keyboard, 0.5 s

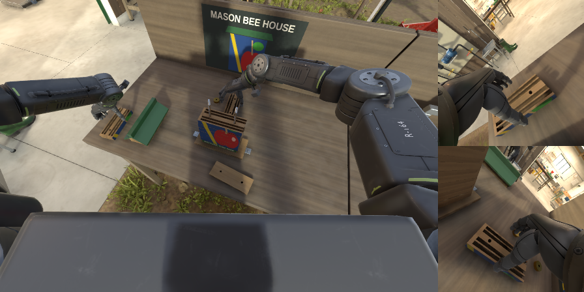R 54 511 487, 1 100 0, -96 1 29, 74, tips 13 -4 105, 17 83 105, 3 82 105, -11 82 102, -23 80 90. L -433 523 421, -1 100 0, 97 0 -26, 73, tips 12 4 105, 18 -82 105, 3 -82 105, -10 -82 102, -23 -82 89. Base. Camera 566, 0 88 47, 100 0 0

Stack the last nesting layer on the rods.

L> f17 x24 thumb 0 -13 0 index 0 15 0 middle 0 14 0 ring 0 13 0 little 0 12 3
